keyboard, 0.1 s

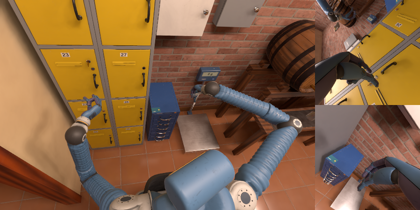R 370 880 750, 0 100 0, -16 0 99, 24, tips 14 22 145, 23 61 142, 6 61 142, -10 62 137. L -291 726 569, -43 2 90, -90 5 -43, 16, tips 16 -19 145, 15 -63 143, 6 -36 80, -9 -31 71. Camera 1269, 9 79 60, 99 -12 0

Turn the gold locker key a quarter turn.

L> r10 w7 i1 e2 l1 x2 index 0 1 0
